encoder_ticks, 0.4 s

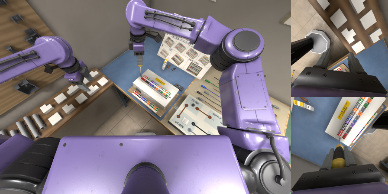R joints 108 7 80 70 -36 -109 4, 532 29 225, 0 0 -100, -100 -4 0, 30. L joints 146 73 40 126 -44 -104 -13, 400 301 187, 1 0 -100, 100 -1 1, 56. Torso joints 774. Base. Head 0 64. Camera 111 0 619, 44 0 -90, -1 -100 0
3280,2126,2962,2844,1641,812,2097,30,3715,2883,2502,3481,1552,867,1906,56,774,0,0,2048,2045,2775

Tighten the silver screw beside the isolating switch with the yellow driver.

3384,2096,2803,2842,1743,936,2725,0,3714,2882,2502,3478,1554,867,1903,56,773,0,0,2048,2045,2775
